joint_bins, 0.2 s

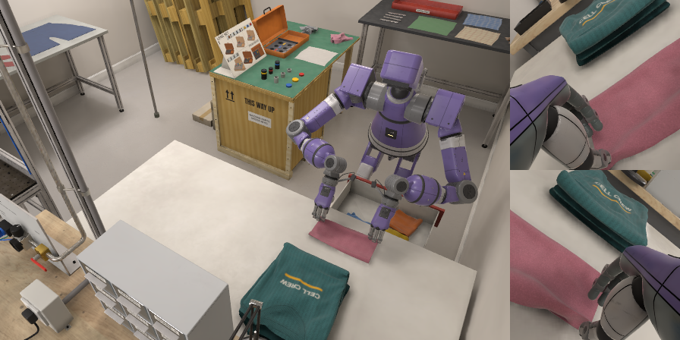R joints 77 36 -65 110 26 -79 61, 535 -82 848, 2 1 -100, 100 7 2, 29, tips 15 25 124, 21 69 125, 4 69 125, -12 70 122. L joints 61 35 -46 115 19 -87 53, 519 128 848, 2 0 -100, -100 -4 -2, 25, tips 15 -27 125, 21 -67 126, 4 -67 125, -13 -67 122. Torso joints 414. Base. Camera 1580 289 2067, -62 -42 -67, -55 83 -2

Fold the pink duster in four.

132 134 132 138 136 132 117 86 128 128 128 128 129 128 128 129 128 128 129 128 129 133 132 140 129 124 126 64 128 128 128 128 128 128 128 128 128 128 128 128 128 128 128 128
